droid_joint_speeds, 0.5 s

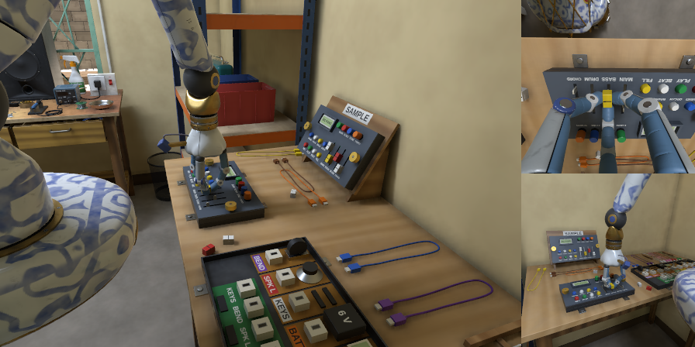R joints -33 38 5 117 -6 25 -18, 386 244 50, 0 1 -100, 50 87 1, 10, tips 0 -15 147, 12 6 146, -9 5 145. Torso joints 573. Base. Camera 269 -465 426, 30 85 -43, 95 -32 1

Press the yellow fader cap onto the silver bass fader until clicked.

[0.00, -0.01, 0.00, 0.00, 0.00, 0.01, 0.00, 1.00, 0.000, 0.000, 0.000, 0.000, 0.000, 0.000, -0.004, 0.001, 0.003, 0.000, 0.000, 0.000, 0.000]
